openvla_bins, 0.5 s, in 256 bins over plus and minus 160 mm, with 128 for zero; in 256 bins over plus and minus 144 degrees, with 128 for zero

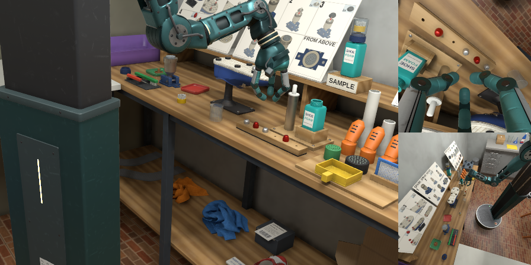R 205 -110 1267, 3 81 59, -73 -38 57, 21, tips 0 -19 153, 16 9 152, -16 10 153. Base. Camera 504, 6 -92 -38

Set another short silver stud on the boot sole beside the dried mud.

126 172 147 118 112 124 36 128 128 128 128 128 128 128 128 128 128 128 128
